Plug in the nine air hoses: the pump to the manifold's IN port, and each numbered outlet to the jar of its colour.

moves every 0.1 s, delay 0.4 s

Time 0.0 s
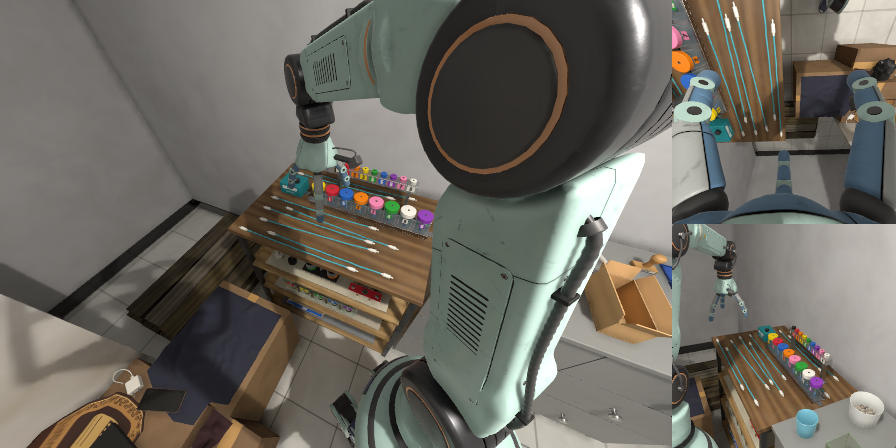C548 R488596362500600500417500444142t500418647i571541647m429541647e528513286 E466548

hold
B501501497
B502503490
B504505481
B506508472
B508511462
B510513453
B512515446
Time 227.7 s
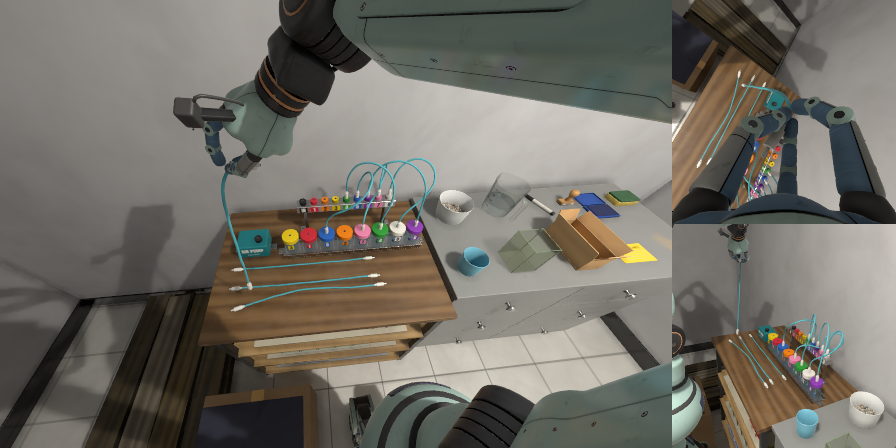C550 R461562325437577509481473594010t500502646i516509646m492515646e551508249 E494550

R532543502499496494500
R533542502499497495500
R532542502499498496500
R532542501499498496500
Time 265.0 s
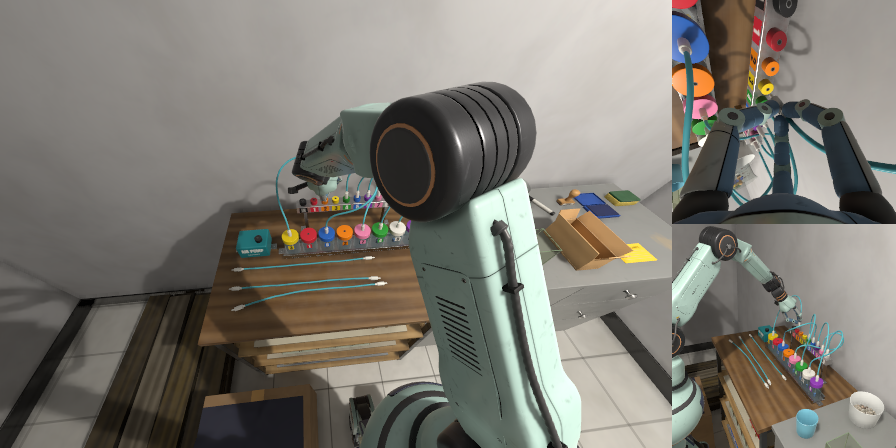C550 R493631398510579560513439578006t500485647i509502644m491502644e523533298 E494550

hold
R500500500
hold
R500500500501500500500
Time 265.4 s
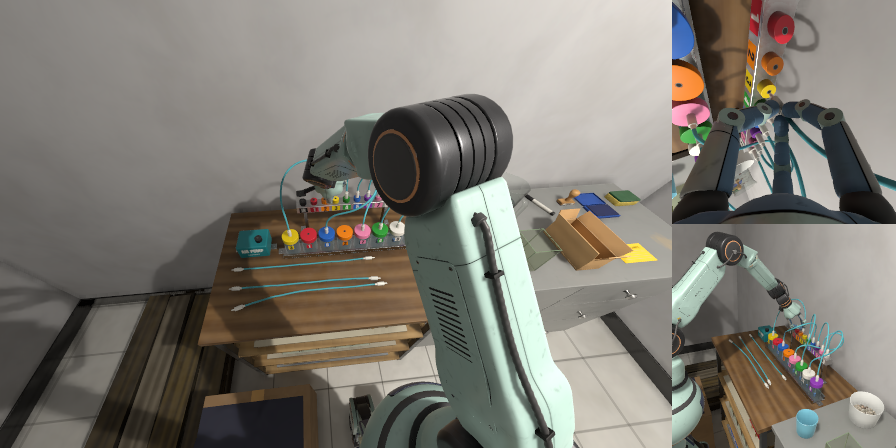C550 R496636402510579561513439578006t500485647i509502644m491502644e523536302 E494550

R500502501502500499500
R501504502
R502506502502500499500
R502506502502500499500
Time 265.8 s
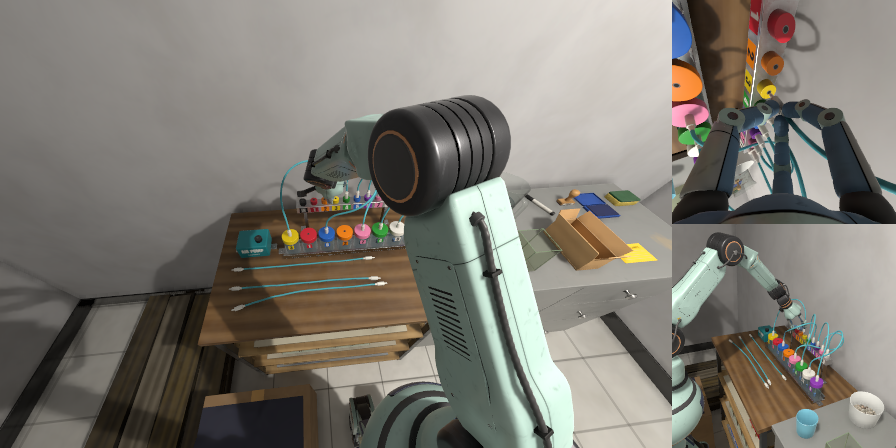C550 R496636402510578562513438577006t500485647i509502644m491502644e523536302 E494550

R501504501502500499500
R502502502
R502502502
R502502502
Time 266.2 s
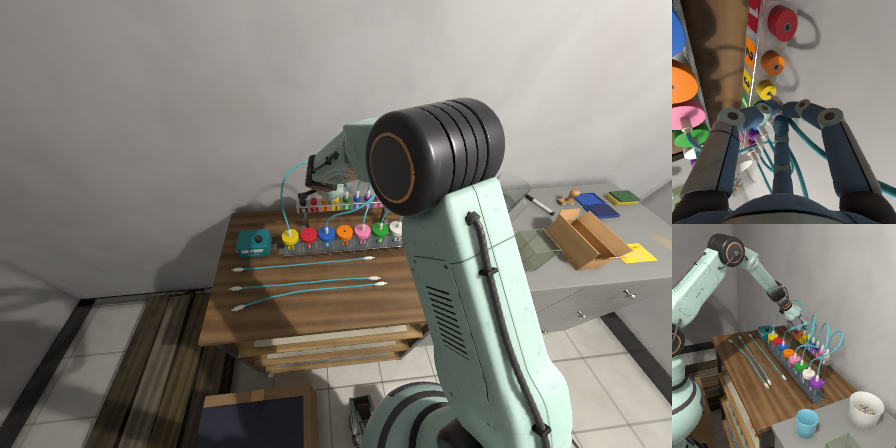C550 R497638403511577563512436576006t500485647i509502644m491502644e523537303 E494550

R502502501
R501502501
R500502501
R500504500
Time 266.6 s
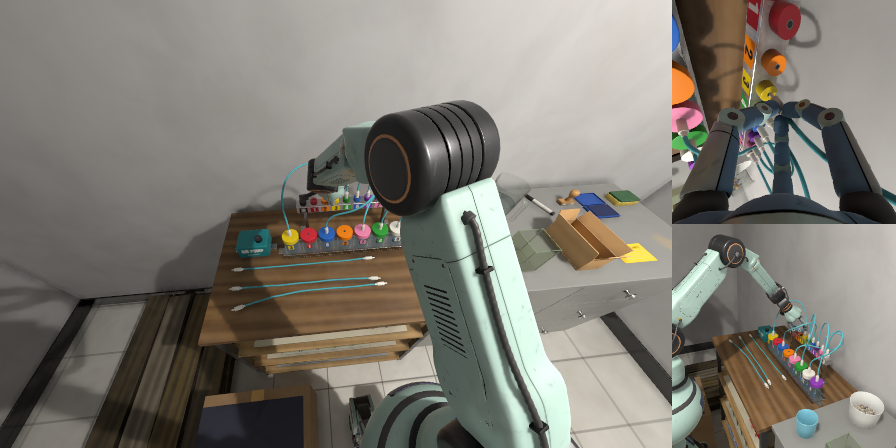C550 R497639404511576564512435575006t500485647i509502644m491502644e523538303 E494550

R500505500t500502499
R499505500t500503498
R499505500t500503498
Rt500503498
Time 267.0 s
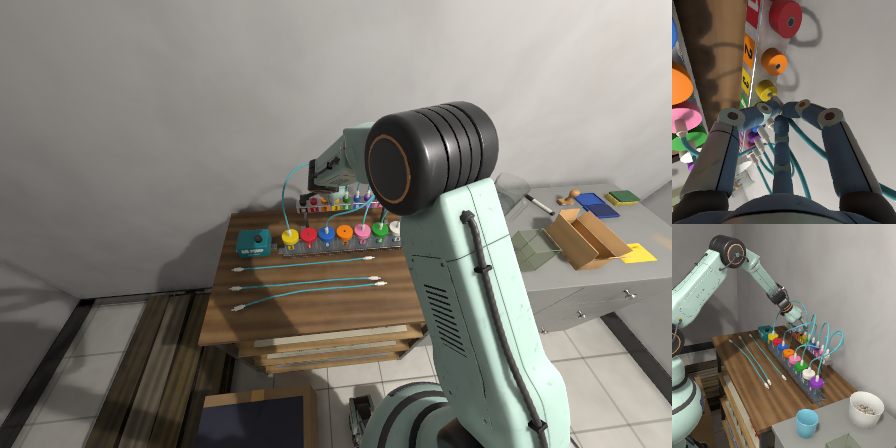C550 R498640404511576564512435575006t500485647i509502644m491502644e523538304 E494550

Rm513497494
Rt500501500i486495491
hold
R500504500499500500500
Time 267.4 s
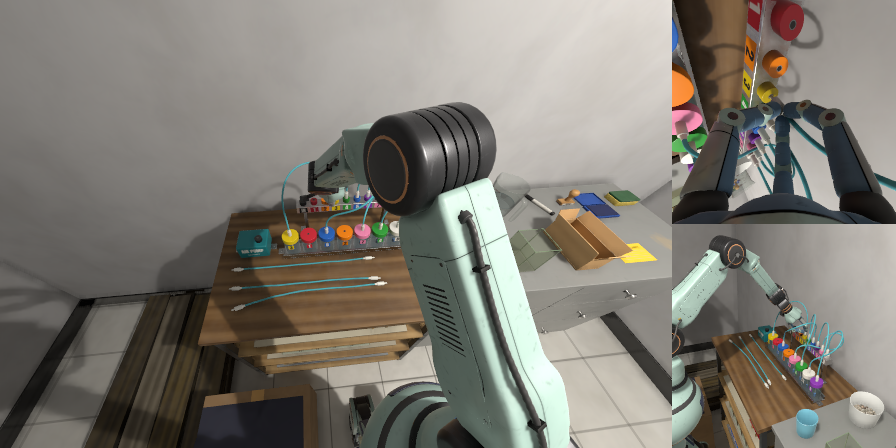C550 R497640404511576564512435575005t500488646i509503644m491503644e522538304 E494550

R501507500
R501510500
R500512499
R500514498
R500516499t500497501
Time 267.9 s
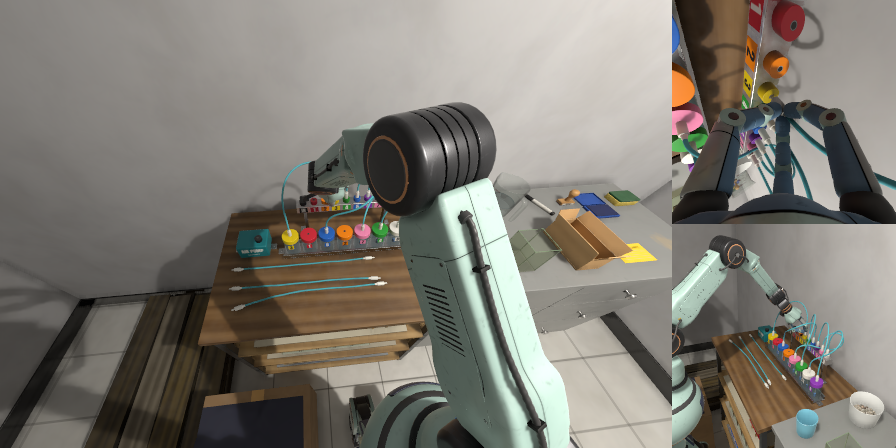C550 R498641404511576564512435575005t500488646i509504644m491504644e522538304 E494550

R500516499t500498501
R500515499
hold
R500512499
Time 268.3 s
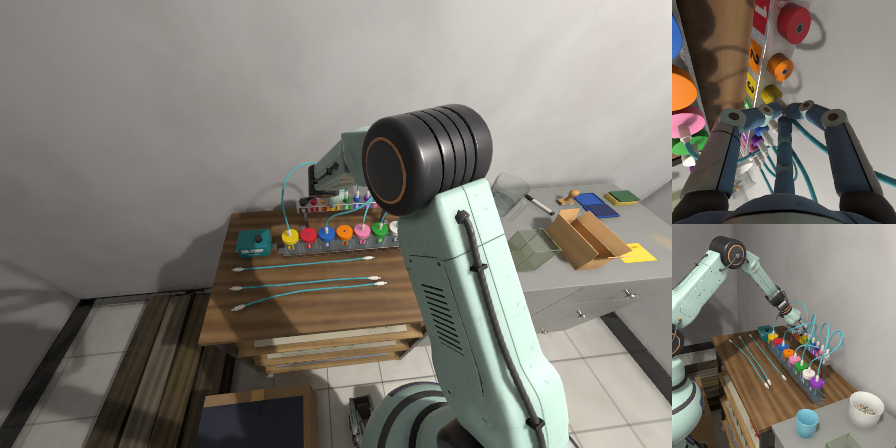C550 R497643404511575565512434574007t500488646i509507644m492507645e522539305 E494550

hold
R500511499
R500511499
hold
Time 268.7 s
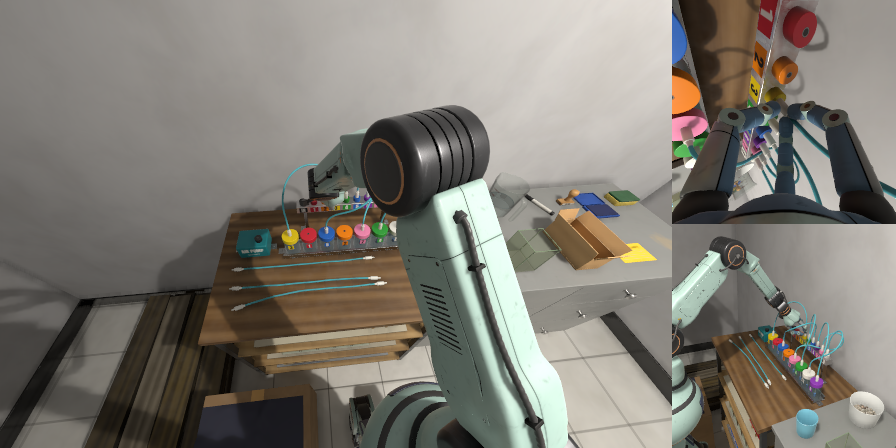C550 R497644403511575565512434574010t500487647i509509644m492508645e521539305 E494550

R500509500
R500505501
R500501503
R500498503
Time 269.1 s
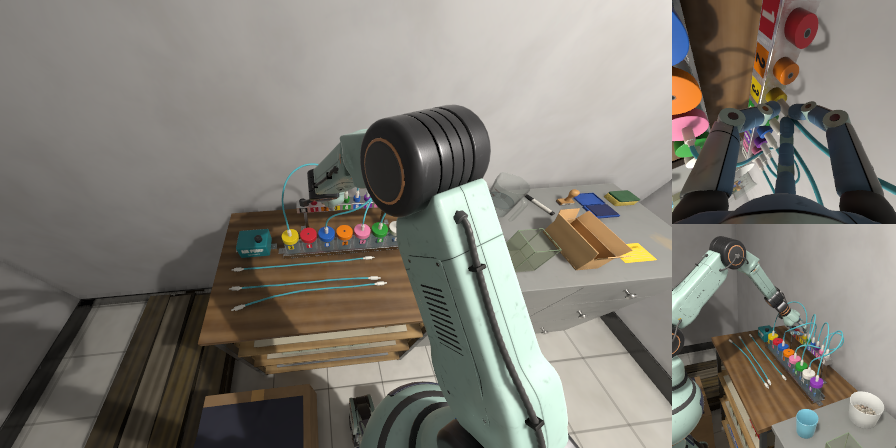C550 R497644403511575565512434574010t500487647i509509645m492509645e521539305 E494550

R500497502i485493491m512495494
R500498501i486496492m512498495
Ri485497492
Ri485496492m512500495
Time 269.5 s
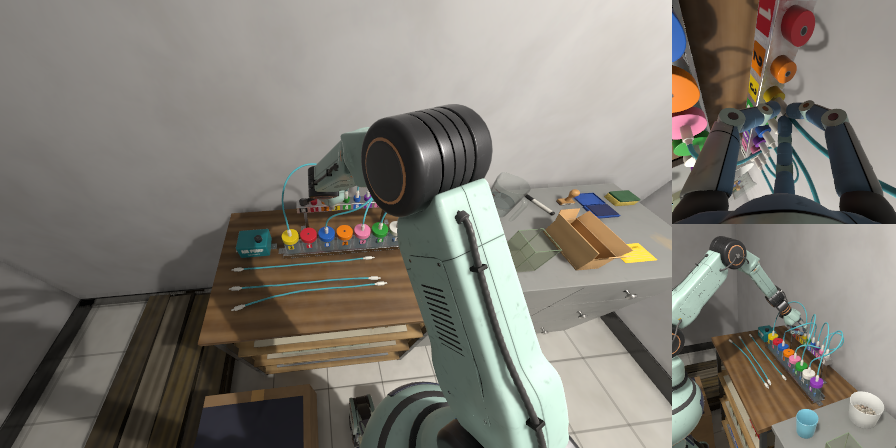C550 R498642403511576564512435575006t500487647i509504644m491504644e522539304 E494550

hold
Rt500494500i503504501m493506502
Rt500492500i512510503m487510502
Ri513511503m487511502
Ri509507502m493506501
Ri501501500m499500500
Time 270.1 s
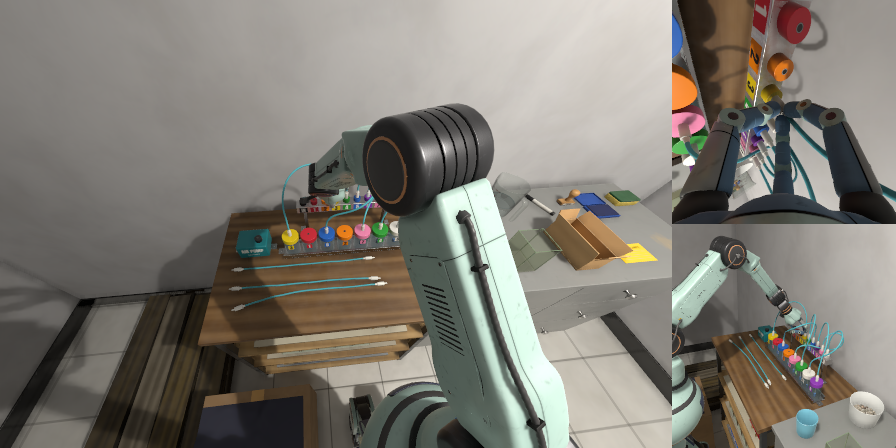C550 R498642403511576564512435575006t500486647i509503644m491503645e522539304 E494550

Rm501499500
R500499499m501499500
R499495494i499499500m501499500
R498490488i499499500
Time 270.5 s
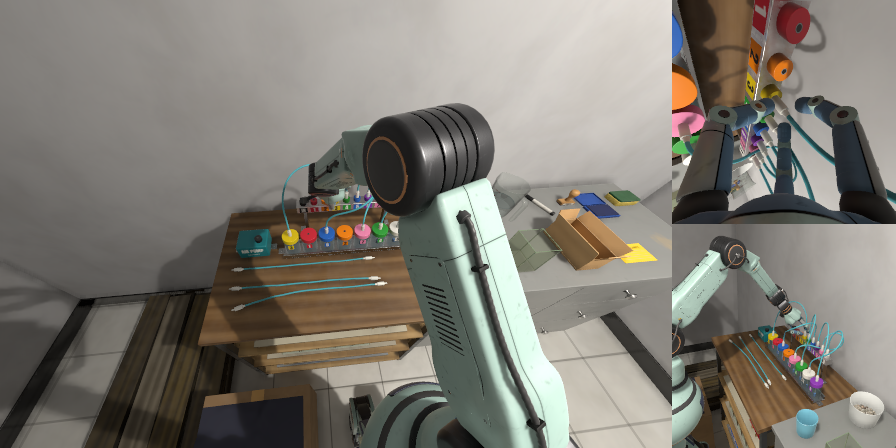C550 R498642403511576564512435575031t500479647i521513647m480512646e522539304 E494550

R496483480500499499500
R493478474499498498500
R488475470497495494500
R484476468495491489500
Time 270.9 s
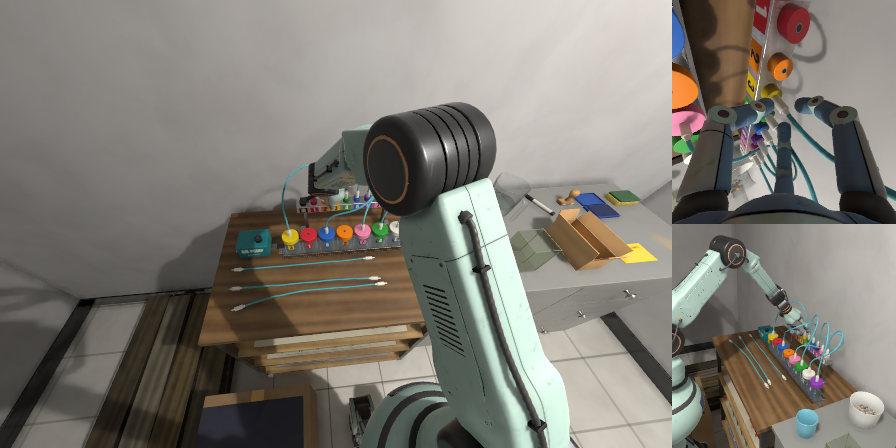C550 R497640402511576564512435575028t500479647i519511647m481511646e523536302 E494550

R480484468492486484500
R479494467489483480500
R485505468487481479500
R494515469484480479500
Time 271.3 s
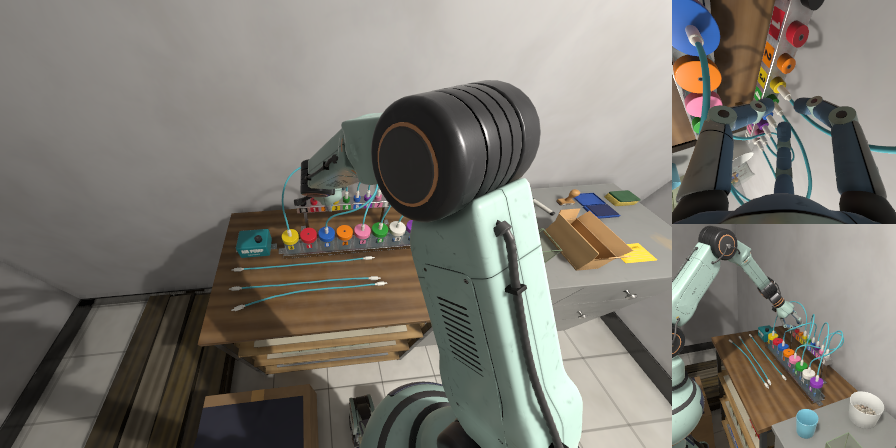C550 R492629388513577562499437578027t500479647i518511647m481511646e523528292 E494550

R505521471482480479500
R514524473482480480500
R521525475481479481500
R524525476480480482500
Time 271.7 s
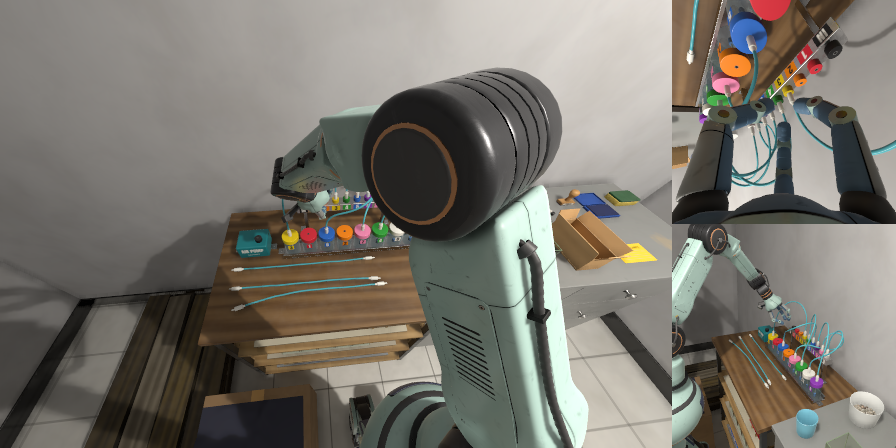C550 R487629375520582554464455582027t500479647i518511647m481511646e519527288 E494550

R526525477479480483500
R527524479478480483500
R527524480478480483500
R525524481478480483500
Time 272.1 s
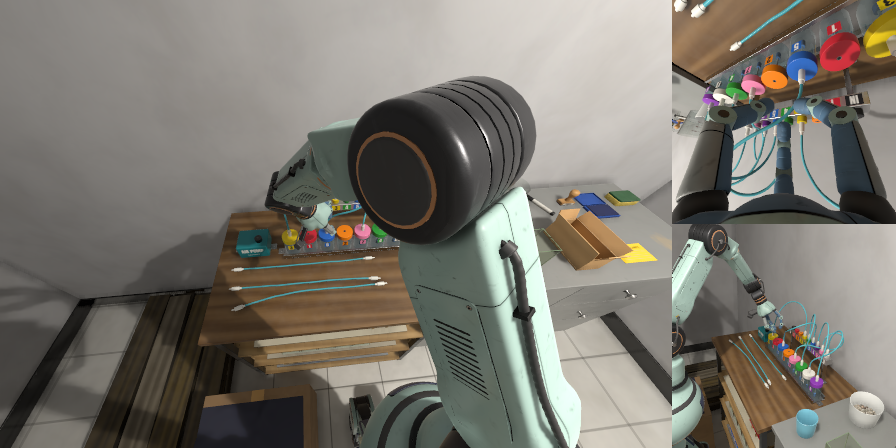C550 R494640363531587539431493572027t500479647i518511647m481511646e518529290 E494550

R524525483477481484500
R523527485477482485500
R521531489480483486500
R520534492482485488500
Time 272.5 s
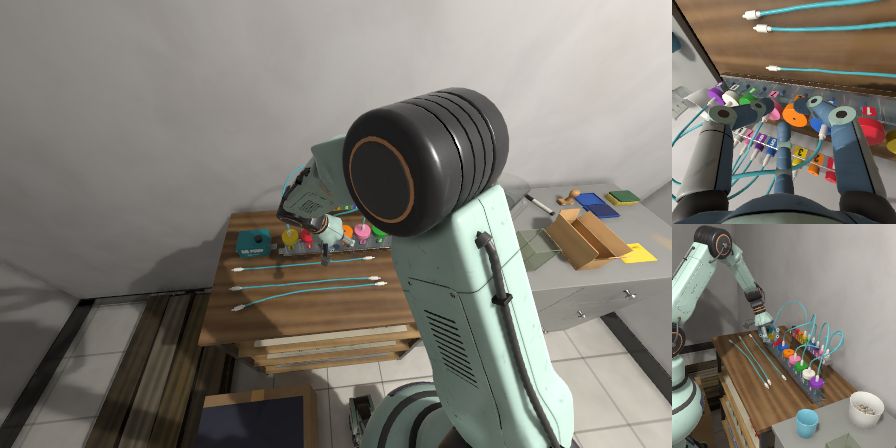C550 R507652352547586520416537539027t500479647i518511647m481511646e516533295 E494550

R516531495488490492500
R511525498493494495500
R505514499497497498500
hold
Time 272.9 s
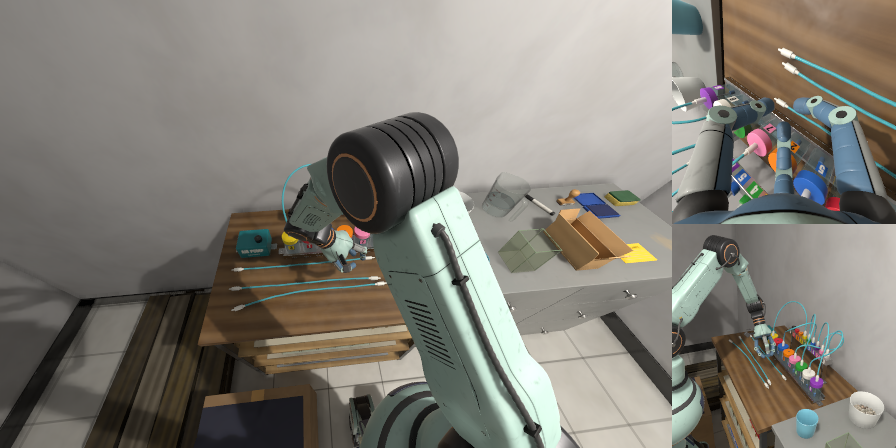C550 R518665347561579508421561502027t500479647i518511647m481511646e511544303 E494550

hold
R500500500
R501501500t500504500i497498500m503498500
R506507500500502500500t500511495i487492493m513493494
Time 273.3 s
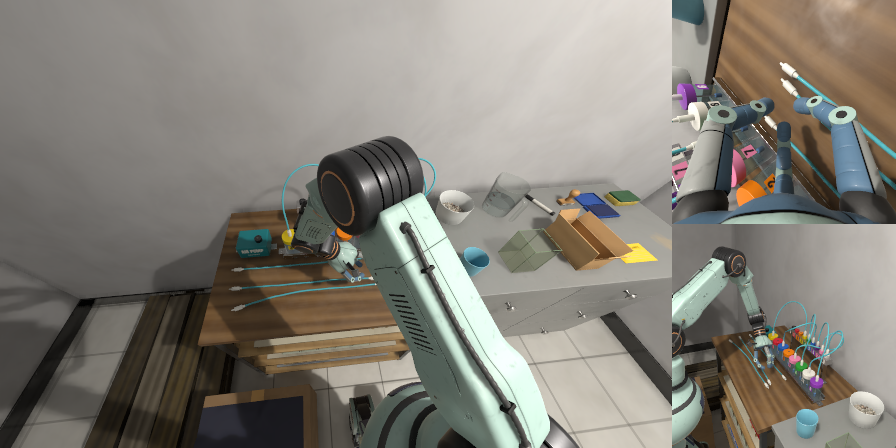C550 R521672346564577506424564494027t500479647i518511647m481511646e509550307 E494550

R512514500500504500500t500503500i497498500m503498500
R515520500500504501500t500511495i486492492m514492492
R515523500500504501500t500496502i504502502m496502502
R512522500t500496502i505503503m495503503
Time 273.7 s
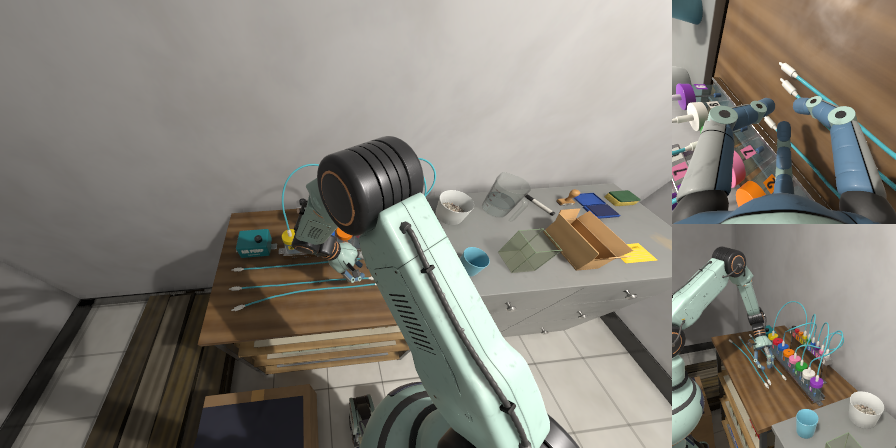C550 R522674346564577505423564496012t500485644i511507644m488507644e509550308 E494550

R507517501500501500500
R503511500
R502507500
R501504500
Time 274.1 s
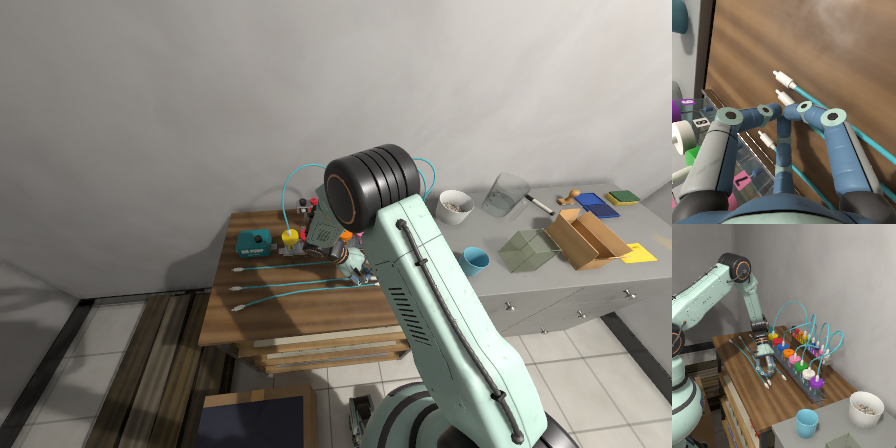C550 R528683346564577502423564499012t500485645i511506645m488507644e511557312 E494550

hold
Ri502504501m499503501
hold
Rt500504500i490496498m511496498
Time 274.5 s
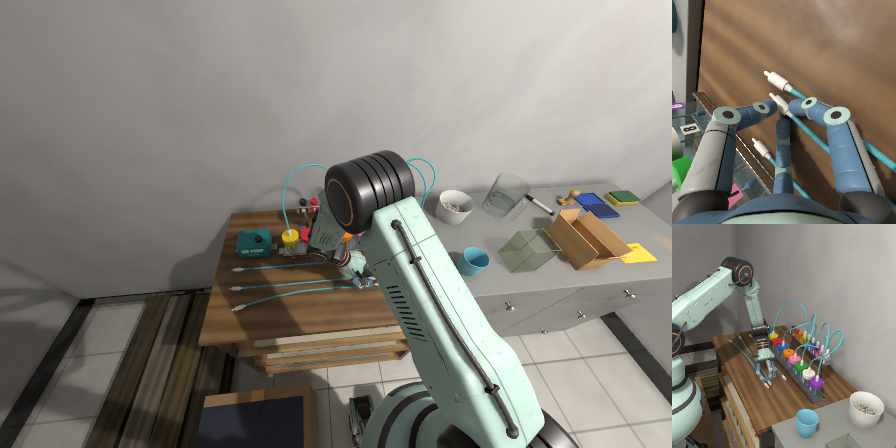C550 R528686346564577501423564499017t500483647i514506646m486506646e511559314 E494550

Ri480491488m520490488
Ri481491489m518491489
R501501500t500502500i485495490m515494490
Rt500504499i486498492m514497492
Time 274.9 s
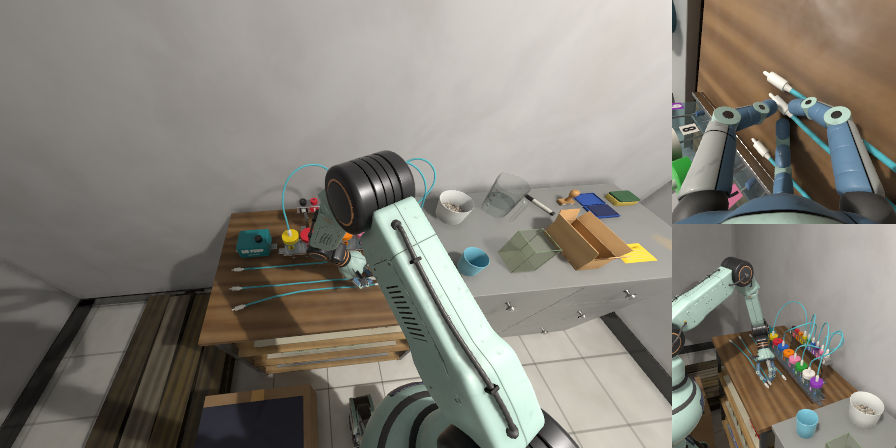C550 R529686346563577501423564499010t500485647i511504645m490505645e511559314 E494550

Rt500507498
Rt500508497
Rt500509496
Rt500510496i486497492
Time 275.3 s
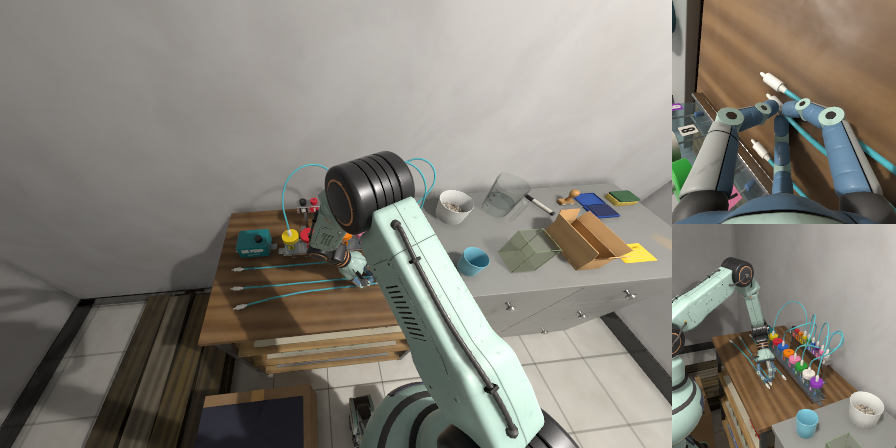C550 R529686346564577501423564499007t500484647i509501643m492501643e511559314 E494550

hold
hold
R499494499499500501500
R497487498499501503500
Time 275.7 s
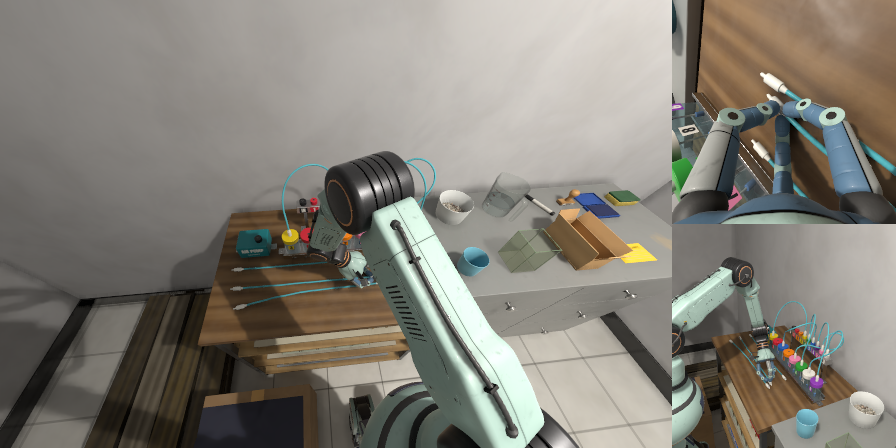C550 R529686346564577501423564499006t500486647i509502643m492503643e511559314 E494550

R496478494498504506500
R495470488497507511500t500495501
R494463480496509518500t500492501
R493459473496511524500t500491501
